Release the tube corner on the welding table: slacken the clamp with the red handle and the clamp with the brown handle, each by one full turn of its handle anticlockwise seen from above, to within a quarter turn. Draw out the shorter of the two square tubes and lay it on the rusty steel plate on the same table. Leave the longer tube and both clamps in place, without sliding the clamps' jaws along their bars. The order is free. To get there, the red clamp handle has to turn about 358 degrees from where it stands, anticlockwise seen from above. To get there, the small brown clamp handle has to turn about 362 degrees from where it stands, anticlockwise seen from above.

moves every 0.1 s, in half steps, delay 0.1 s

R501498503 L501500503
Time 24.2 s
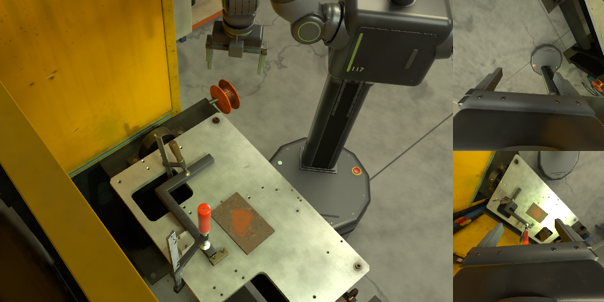C558 R513722448500600500599500489110e510672522 L698745438500600500401500511110e732665498

R501494503 L501494503
R503484504e501482498 L503484504e499484497
R503470504e498468499 L503470504e502468497
R503458504e501456498 L503458504e498458499
R501448503e508452498 L501448503e495456502
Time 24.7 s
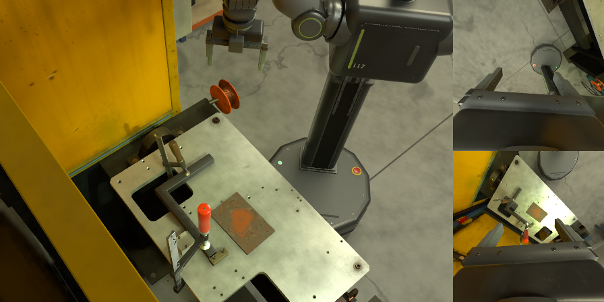C558 R513717448500600500599500489110e510669522 L698740438500600500401500511110e732662498

R501448503e509452496 L502450501e495456502
R501456503e504456497 L502458501e497458498
R501460503e502458497 L503460504e497458498
R501460503e501458498 L503460504e498458499
R501460503e501458498 L501460503e499458497
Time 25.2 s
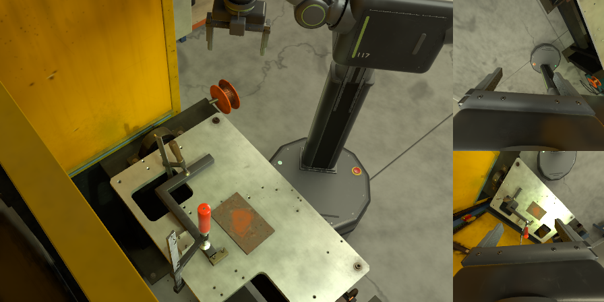C558 R513704448500600500599500489110e511656521 L698727438500600500401500511110e731650498

R503460504e501458498 L501460503e497458496
R503460504e501458498 L503460504e497458496
R501464503e499460497 L503464504e498458495
R501474503e495468497 L501476503e500464491
L501490503
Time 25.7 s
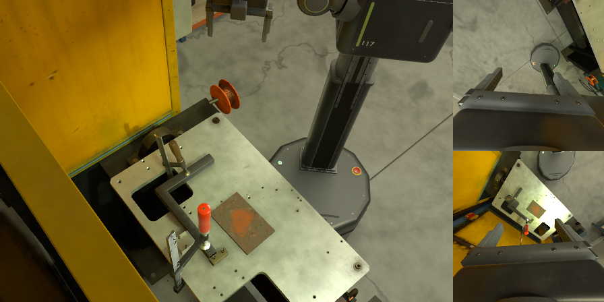C558 R513693448500600500599500489110e510645522 L698717438500600500401500511110e732639498

hold
hold
hold
hold
R491512495499502490500
R480526487497504480500
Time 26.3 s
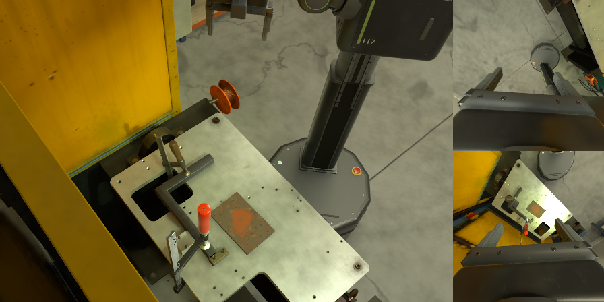C558 R513693448500600500599500489110e510644522 L698716438500600500401500511110e732637498

R471540482496506475500
R466548479495510472500
R465554480494510469500
R467558486495510468500
R470560488497512469500
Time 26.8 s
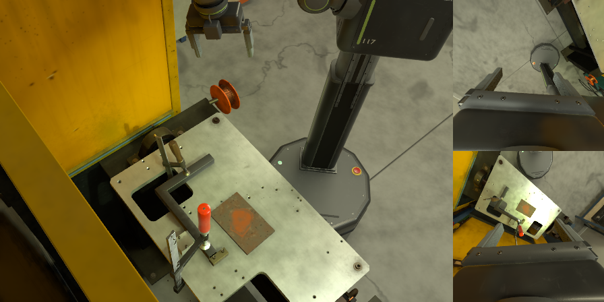C558 R505705442525597496595475482110e495660517 L697716437500600500401500511110e732637498

R473562492498514471500
R479558493499514474500
R482552495499512477500
R485554498500510479500e489530499
R485564503499512477500e497510501
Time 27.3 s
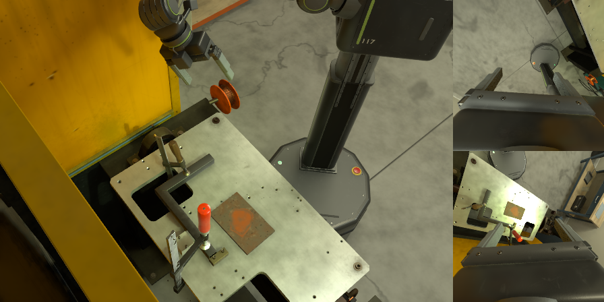C558 R497722438550586491581449472110e483683515 L697716438500600500401500511110e732637498

R483572506500516472500e488546505
R483576509501518470500
R488572509501516473500
R493542508
R502510505501502498500
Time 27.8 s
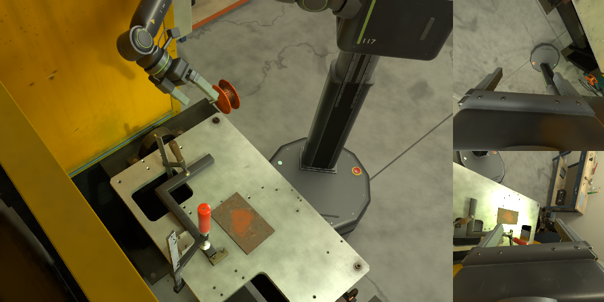C558 R492742439569570483560431461110e480700517 L697716438500600500401500511110e732637498

hold
hold
R505496503
hold
R504512497501512487500
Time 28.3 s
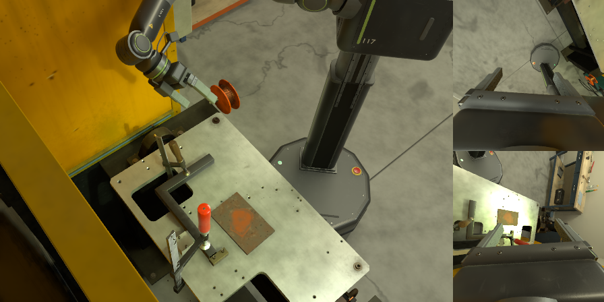C558 R492743439570570483560430460110e479701517 L698716438500600500401500511110e732637498

R511532485501530466494
R514548476505544455500
R514552471511554451488
R512556470519560449500
R511558472528564447483
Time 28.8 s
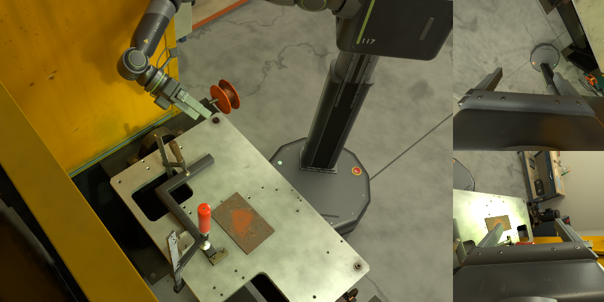C558 R494753433580547462520420443110e480715520 L697716438500600500401500511110e732636498

R510558474533566445500
R506558478538566444495
R501554482539564442500 L503500502
R501548487539562442496
R500542488540560440500
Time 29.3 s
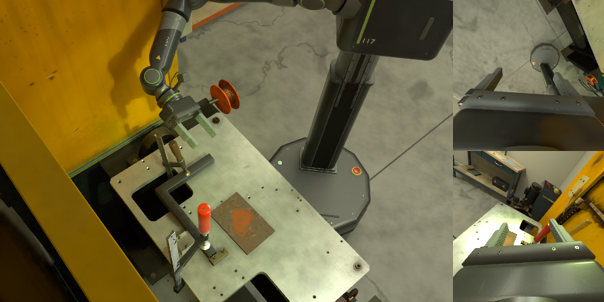C558 R495770426564527428442455432088e483729530 L697716438500600500401500511110e732637497

R499538493537558438495
R499534497535558437500
R498528499534558434496
R497522501531560433500
R496518503526560432495
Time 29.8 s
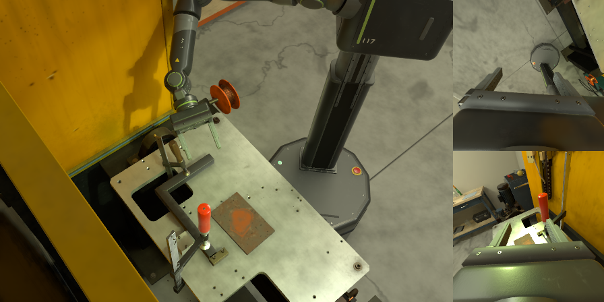C558 R494781423533529410407524473075e487734539 L697716438500600500401500511110e732636497

R494514506523560430500
R493510508522562428495
R494508510519562430500
R493506512513558436500
R493504512509558439495
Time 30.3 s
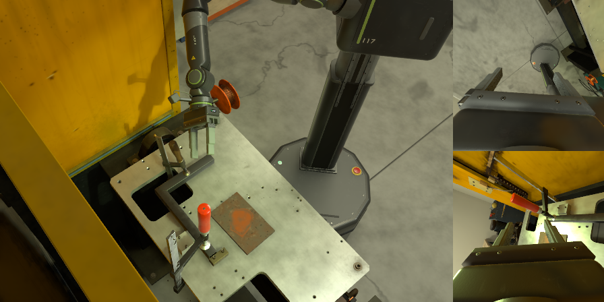C558 R493785424501540408446577533065e489735542 L697716438500600500401500511110e732636497

R492502514508562433500
R490502517505566430495
R487502518504570431500
R485504519503574433495
R484506521500576434500
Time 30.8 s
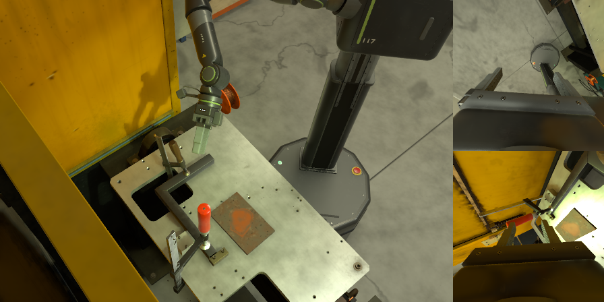C558 R489787428478555420529582549055e488734540 L698716438500600500401500511110e732636497

R483506522499576436495
R480508523500578438500
R479510525501580441497
R476510526501582445500
R476510526500584447500
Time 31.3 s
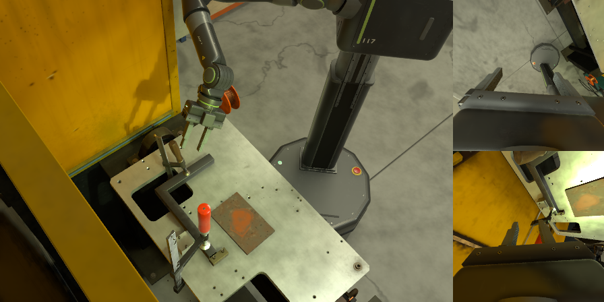C558 R484789434466575444591542500042e485732534 L698716437500600500401500511110e732636497

R475512527502586448500
R475512527502586451500
R477512528501586453500
R479512529503588454500
R480512528505590455500
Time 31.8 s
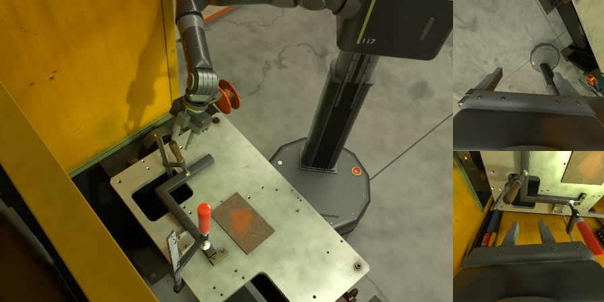C558 R476793440473593473570500428042e483730527 L697716437500600500401500511110e732636497

R482512529504588456500
R483514530506588457500
R484512528507588458500
R487514527508582461500
R489512524508572465500
